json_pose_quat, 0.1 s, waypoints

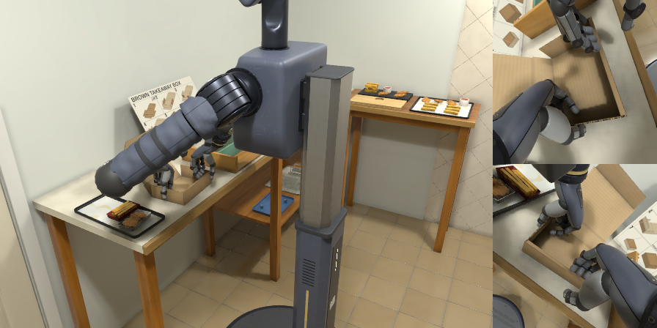R 342 -36 927, -7 -1 -100, 99 12 -7, 34, tips 15 23 124, 21 71 125, 4 71 125, -12 72 121, -28 74 109. L 432 70 878, -9 23 -97, -37 89 25, 12, tips 14 -25 125, 16 -61 124, 6 -43 73, -10 -41 65, -21 -39 59. Base. Camera -468 1006 1591, 47 -77 -43, -86 -51 -2
{"right": {"position": [0.342, -0.036, 0.927], "rotation": [0.025, -0.664, -0.747, 0.027], "gripper": 0.034, "thumb": [0.015, 0.023, 0.124], "index": [0.021, 0.071, 0.125], "middle": [0.004, 0.071, 0.125], "ring": [-0.012, 0.072, 0.121], "little": [-0.028, 0.074, 0.109]}, "left": {"position": [0.432, 0.070, 0.878], "rotation": [0.023, 0.193, -0.973, -0.125], "gripper": 0.012, "thumb": [0.014, -0.025, 0.125], "index": [0.016, -0.061, 0.124], "middle": [0.006, -0.043, 0.073], "ring": [-0.010, -0.041, 0.065], "little": [-0.021, -0.039, 0.059]}, "base": [0.000, 0.000, 0.000]}

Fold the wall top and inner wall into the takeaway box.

{"right": {"position": [0.342, -0.036, 0.928], "rotation": [0.027, -0.663, -0.747, 0.033], "gripper": 0.048, "thumb": [0.015, 0.013, 0.124], "index": [0.021, 0.081, 0.126], "middle": [0.004, 0.081, 0.125], "ring": [-0.012, 0.081, 0.121], "little": [-0.027, 0.081, 0.109]}, "left": {"position": [0.432, 0.072, 0.881], "rotation": [0.023, 0.196, -0.973, -0.122], "gripper": 0.017, "thumb": [0.014, -0.023, 0.125], "index": [0.015, -0.070, 0.126]}, "base": [0.000, 0.000, 0.001]}
